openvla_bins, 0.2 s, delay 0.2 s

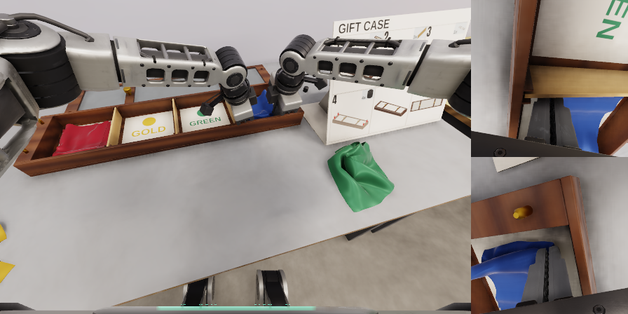R 129 -140 584, -1 35 94, 25 91 -33, 2. L 27 -118 569, 19 29 94, -25 -91 34, 3. Base. Head 0 52. Camera 408, 0 -61 -79

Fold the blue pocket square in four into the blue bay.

128 128 128 126 128 128 52 128 127 128 127 129 128 54 128 128 128 128 128
